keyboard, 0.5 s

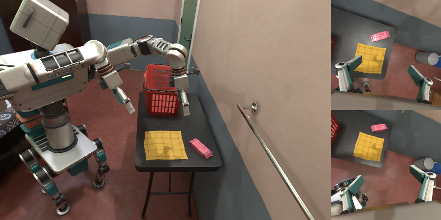R -127 535 744, 44 90 -7, 45 -29 -85, 144. L 141 567 822, 25 96 -11, 10 -13 -99, 144. Camera 896, 5 58 81, 100 -9 0

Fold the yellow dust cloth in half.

R> d16 f17 w13 i11 e12 l5
